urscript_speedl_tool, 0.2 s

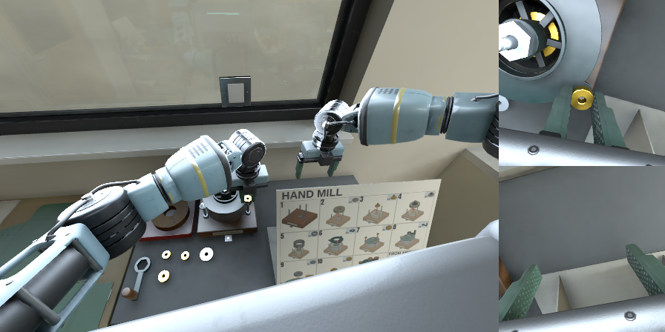R 215 473 440, 1 100 -1, 100 -1 10, 98. L -5 510 367, 1 100 1, 99 -1 15, 23. Base. Head -12 45. Camera 1436, 0 71 71, 100 0 0

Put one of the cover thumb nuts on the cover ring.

speedl(in_tool([0.000, 0.000, 0.000, 0.00, 0.00, 0.00]), a=5) # right
rq_move(27) # right
speedl(in_tool([-0.001, 0.000, 0.025, 0.00, 0.00, 0.00]), a=5) # left
rq_move(225) # left
set_base([0.000, 0.000, 0.00])
set_head([0.00, 0.00])
